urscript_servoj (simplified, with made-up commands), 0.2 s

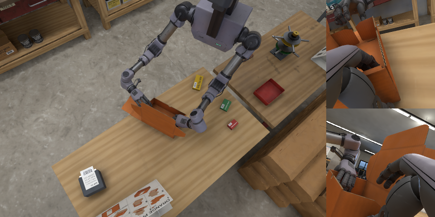R joints 21 21 75 107 -76 -68, 548 -177 886, 11 80 -59, 40 51 76, 61, tips 15 8 125, 24 84 126, 5 85 125, -14 85 122, -36 85 109. L joints 30 -9 76 38 -106 -62, 508 62 820, -25 -13 -96, -14 99 -9, 46, tips 15 -16 124, 23 -77 125, 5 -77 125, -14 -78 121, -35 -78 109. Torso joints 440. Base. Camera 1096 181 2190, -40 -18 -90, -50 87 5
right: servoj([0.3602, 0.3683, 1.3069, 1.8738, -1.3310, -1.1877])
right: rq_move(92)
right: set_thumb([0.015, 0.008, 0.125])
right: set_index([0.024, 0.084, 0.126])
right: set_middle([0.005, 0.085, 0.125])
right: set_ring([-0.014, 0.085, 0.122])
right: set_little([-0.036, 0.085, 0.109])
left: servoj([0.5171, -0.1651, 1.3209, 0.6630, -1.8421, -1.0777])
left: rq_move(132)
left: set_thumb([0.015, -0.016, 0.124])
left: set_index([0.023, -0.077, 0.125])
left: set_middle([0.005, -0.077, 0.125])
left: set_ring([-0.014, -0.078, 0.121])
left: set_little([-0.035, -0.078, 0.109])
set_torso([0.440])
set_base([0.000, 0.000, 0.0000])

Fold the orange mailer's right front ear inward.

right: servoj([0.3483, 0.3135, 1.3496, 1.8144, -1.3032, -1.1626])
right: rq_move(98)
right: set_thumb([0.015, 0.009, 0.125])
right: set_little([-0.036, 0.084, 0.109])
left: servoj([0.5183, -0.1542, 1.2820, 0.6878, -1.8450, -1.0614])
left: set_little([-0.035, -0.077, 0.109])
set_base([0.000, 0.000, -0.0002])
